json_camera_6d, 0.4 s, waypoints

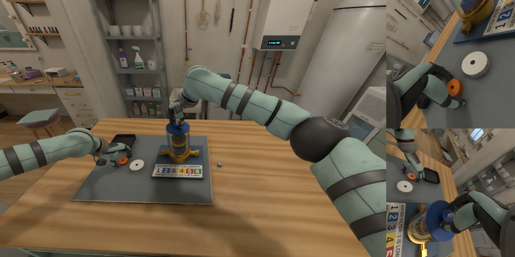R -59 -16 537, 0 81 59, -69 -42 59, 27, tips 13 19 104, 17 58 105, 3 59 105. L -294 136 610, 0 80 59, -45 53 -72, 53, tips 13 -5 104, 18 -73 105, 4 -69 105. Base. Head 1 28. Camera 489, 0 -81 -59
{"right": {"position": [-0.059, -0.016, 0.537], "rotation": [-0.724, 0.405, -0.558, -0.689, -0.424, 0.587], "gripper": 0.027, "thumb": [0.013, 0.019, 0.104], "index": [0.017, 0.058, 0.105], "middle": [0.003, 0.059, 0.105]}, "left": {"position": [-0.294, 0.136, 0.610], "rotation": [0.891, 0.271, -0.363, -0.453, 0.529, -0.718], "gripper": 0.053, "thumb": [0.013, -0.005, 0.104], "index": [0.018, -0.073, 0.105], "middle": [0.004, -0.069, 0.105]}, "base": [0.000, 0.000, 0.000], "head": [0.024, 0.495]}

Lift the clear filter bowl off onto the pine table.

{"right": {"position": [-0.060, -0.089, 0.484], "rotation": [-0.725, 0.406, -0.557, -0.689, -0.424, 0.588], "gripper": 0.012, "thumb": [0.014, 0.035, 0.100], "index": [0.017, 0.049, 0.103], "middle": [0.004, 0.055, 0.104]}, "left": {"position": [-0.294, 0.138, 0.611], "rotation": [0.891, 0.271, -0.363, -0.453, 0.525, -0.720], "gripper": 0.016, "thumb": [0.014, -0.027, 0.102], "index": [0.017, -0.057, 0.104], "middle": [0.004, -0.060, 0.104]}, "base": [0.000, 0.000, 0.000], "head": [0.033, 0.496]}
